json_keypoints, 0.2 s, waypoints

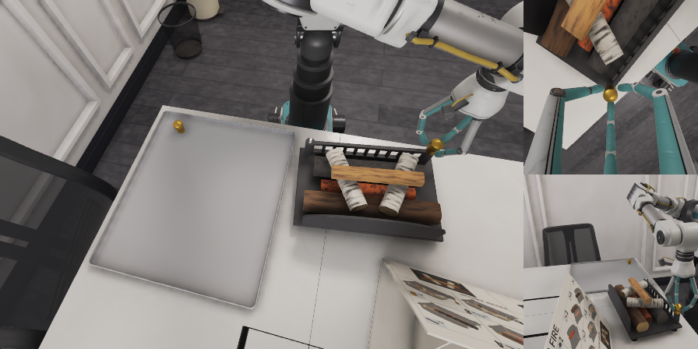R 395 272 109, -1 0 -100, -100 -6 1, 32, tips 0 -22 199, 20 11 200, -19 11 199. Base. Camera 792 -65 694, -45 -10 -89, -9 99 -7
{"arm": {"points": [395.3, 272.8, 228.9, 420.8, 273.9, 108.7, 368.7, 270.6, 109.0], "thumb": [0.0, -22.3, 199.1], "index": [20.1, 10.9, 199.6], "middle": [-19.3, 11.3, 199.4]}, "base": [0.0, 0.0, 0.000]}

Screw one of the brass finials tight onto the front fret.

{"arm": {"points": [395.1, 273.0, 229.0, 414.9, 289.2, 108.8, 374.7, 255.3, 109.2], "thumb": [0.0, -22.4, 199.1], "index": [19.5, 11.7, 198.9], "middle": [-19.3, 11.5, 199.3]}, "base": [0.2, 0.0, 0.000]}
